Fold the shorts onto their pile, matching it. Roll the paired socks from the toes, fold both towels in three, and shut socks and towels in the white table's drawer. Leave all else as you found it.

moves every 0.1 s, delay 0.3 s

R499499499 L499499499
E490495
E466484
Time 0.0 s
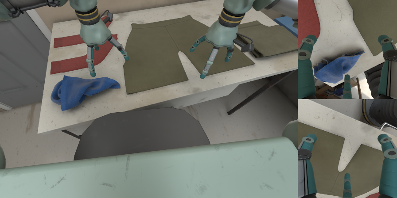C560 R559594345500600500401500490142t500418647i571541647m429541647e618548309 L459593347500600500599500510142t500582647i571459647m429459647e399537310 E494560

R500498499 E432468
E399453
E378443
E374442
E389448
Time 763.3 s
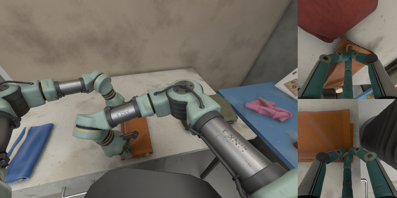C542 R478635314533594510465522409003t500486648i513504648m499501638e527562316 L468635367530595506525486596003t500512648i502497641m488496648e398566318 E506542

R498499498500500501500t500489498i509509498m476514510 L499498498500500501500t500513498i523489507m491491498
R497499498499500503500t500483497i514512497m469518509 L498498497500500503500t500519498i530485506m485487498
R496498499499500504500t500487499i512507500m482510503 L497498497499500504500t500513500i517491502m488492500
R496498499498500505500t500495500i506503500m495503499 L497498497499500505500i505497500m494497501
R495498498498500505500i501500501m503498499 L496497497499500506500t500500501i498501499
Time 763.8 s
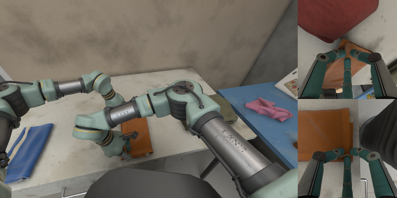C542 R477635313532594510465522409030t500476646i519512646m479512648e526562316 L468635366529595506525486596030t500523646i520489647m482489646e398566318 E506542

R494498498498500506500t500502501 L496497496499500506500
R493498497499500506500 L495497496499500506500
R493497498499500506500 L496497496499500506500i499500500
R493497498498500506500 L496497496499500506500
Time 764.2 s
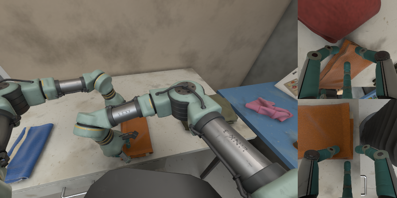C542 R476635313528596508464518409042t500471646i525515646m474515647e528563316 L466635366525597505526488596042t500528647i526486647m475485647e399564318 E506542

R493497498498500506500 L496497495499500506500
R493497497498500507500 L495497495498500506500
R492496497498500507500 L495495494498500506500
R492495497498500507500 L496494494498500506500
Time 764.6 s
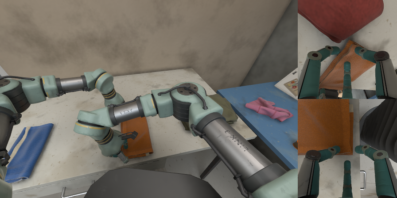C542 R473634313521598506463514408040t500472647i524514647m475514647e530565317 L464634365518598504526491596041t500528647i525486647m476486647e400562319 E506542

R493495498498500506500 L497493494499500506500
R495494498498500506500 L498492495499500505500
R499491499499500505500 L500489497500500504500
R502487500499500505500 L502486498499500503500
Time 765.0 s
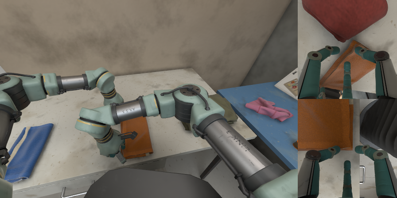C542 R470634312515599505462510408040t500472647i524514647m475514647e531566317 L463634363512599502527494596041t500528647i525486647m476486647e401560320 E506542

R504481501499500504500 L503482498499500503500
R506477501499500503500 L505477499
R507474501499500503500 L505475499500500502500
R508473501 L506474499500500502500
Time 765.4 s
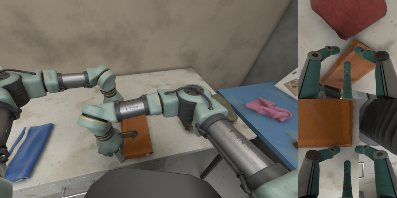C542 R470630312509600503462506408040t500472647i524514647m475514647e534566318 L463630363508600502527496596041t500528647i525486647m476486647e402557321 E506542

R508475501 L506476499
R507479501500500501500 L505480499
R505486501e505498501
Re504501501 L502492499
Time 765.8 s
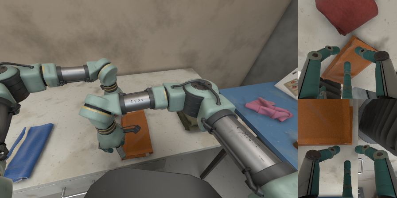C542 R471623313506600502461504408040t500472647i524514647m475514647e538562319 L464623363506600501527497596041t500528647i525486647m476486647e404552321 E506542

Le502499501
L501498499
hold
hold
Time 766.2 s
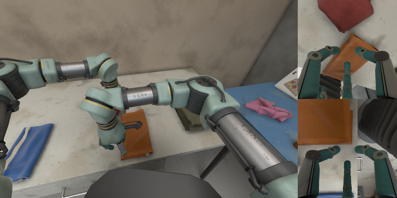C542 R472619314505600502462504408040t500472647i524514647m475514647e539560319 L464619363506600501527497596041t500528647i525486647m476486647e404550322 E506542

hold
hold
L499499502500504501500t500508500i507496500m493496500
L497499506500508501500t500516500i514492500m486492500
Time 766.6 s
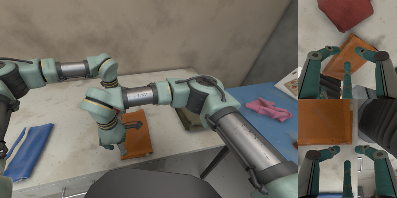C542 R472620314506600502461504408040t500472647i524514647m475514647e539560319 L464620363506600501527497596041t500528647i525486647m476486647e405550322 E506542

L495499510500513501500t500516500i514492500m486492500
L494499513500517502500
L492500516500520502500
L491500518501522502500
L490500519501523502500
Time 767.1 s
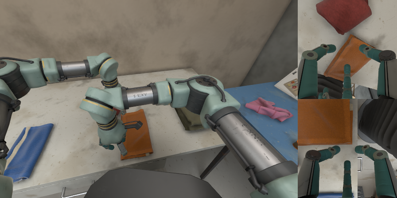C542 R472620314506600502461504408040t500472647i524514647m475514647e539560319 L463620365505600501535498594070t500543647i537479647m463478647e406550322 E506542

L490500519501524502500
L491500518500523502500
L492500516500521502500
L494499513500517502500
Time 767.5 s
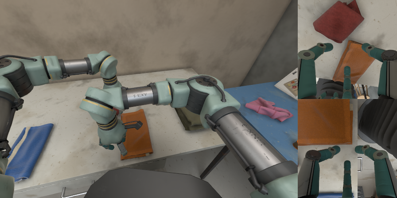C542 R472620313506600502461504408040t500472647i524514647m475514647e539560319 L460621371503600500556498583075t500545647i539477647m461477647e408549323 E506542

L495499510501514502500
hold
hold
L500498500
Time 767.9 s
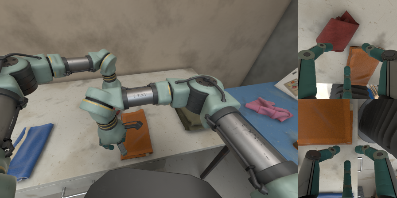C542 R472620313506600502461504408040t500472647i524514647m475514647e539560319 L458621376501600499572500569075t500546647i539477647m461477647e411548325 E506542

hold
hold
hold
Li516491500
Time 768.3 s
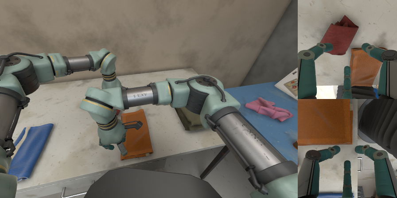C542 R472620313506600502461504408040t500472647i524514647m475514647e539560319 L457621377500600500576500565075t500546647i539477647m461477647e412548325 E506542

hold
Li516491499
Li512493499
Li509495499
Li508496500
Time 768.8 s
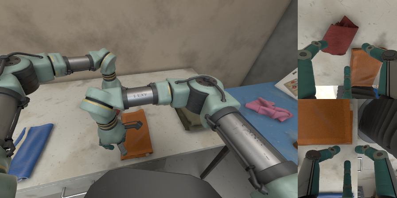C542 R472620313506600502461504408040t500472647i524514647m475514647e539560319 L457621377500600500576500565087t500546647i554469647m461477647e412548325 E506542

Li507496499
Li506496499
Li506496499
Li506496499
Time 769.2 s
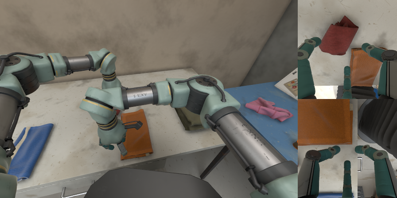C542 R472620313506600502461504408040t500472647i524514647m475514647e539560319 L457621377500600500576500565095t500546647i565463646m461477647e412548325 E506542

Li506497499
Li506497498
Li505497498
hold
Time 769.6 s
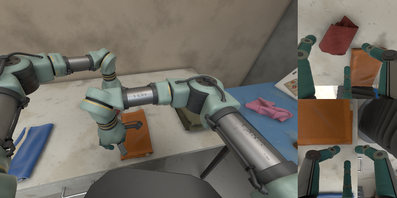C542 R472620313506600502461504408040t500472647i524514647m475514647e539560319 L457621377500600500576500565103t500546647i575457644m461477647e412548325 E506542

L501499499
L500503500500498500500
L500507501500496500500
L499513503500493500500
L499516504500491500500
L498519504500492500500
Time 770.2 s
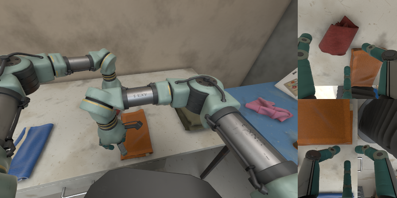C542 R472620313506600502461504408040t500472647i524514647m475514647e539560319 L457622378500600500575500566105t500546647i578455643m461477647e412549325 E506542

L499519503500493500500
L499519501
L500519500
L501519499
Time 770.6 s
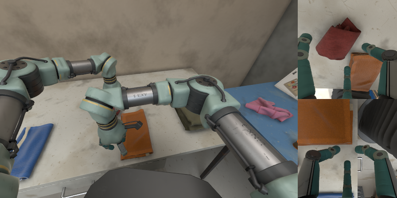C542 R472620313506600502461504408040t500472647i524514647m475514647e539560319 L456628379500600500569500572105t500546647i578455643m461477647e413552326 E506542

L501519498
L501518499
L501517499
L501514499
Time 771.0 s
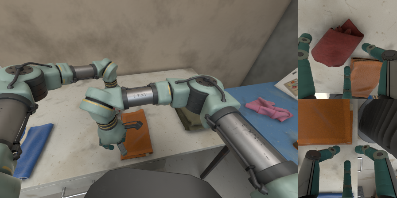C542 R472620313506600502461504408040t500472647i524514647m475514647e539560319 L456634379500600500568500573105t500546647i578455643m461477647e414556326 E506542

L501511498
hold
hold
hold
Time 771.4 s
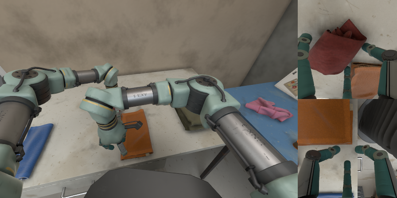C542 R472620313506600502461504408040t500472647i524514647m475514647e539560319 L456639380500600500568500573105t500546647i578455643m461477647e414560326 E506542

hold
Lt500490500i494503503m508505500
Li493504503
Li483510507
Li483510506
